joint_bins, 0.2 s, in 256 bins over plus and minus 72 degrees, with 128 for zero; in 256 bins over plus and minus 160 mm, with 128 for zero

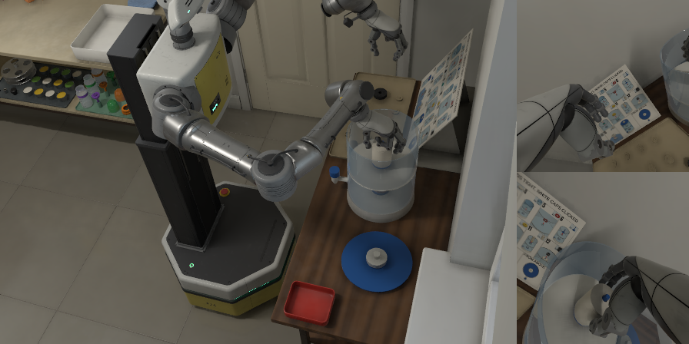R joints 83 43 -66 97 -125 82 -109, 658 -42 1006, 2 0 -100, 100 0 2, 65, tips 12 10 134, 26 91 136, 7 91 136, -11 43 71. L joints 122 79 -121 131 66 -52 84, 607 258 1099, 0 0 -100, -100 0 0, 44, tips 14 -20 134, 26 -81 135, 7 -80 135, -11 -44 71. Torso joints 700. Base. Camera 866 -1249 2382, -30 57 -76, 94 32 -13

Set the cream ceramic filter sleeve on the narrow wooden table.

128 128 128 128 128 128 128 158 128 129 128 128 127 128 128 127 128 128 128 128 128 128 128 128 128 128 128 110 128 128 128 128 128 128 128 128 128 128 128 128 128 128 128 128
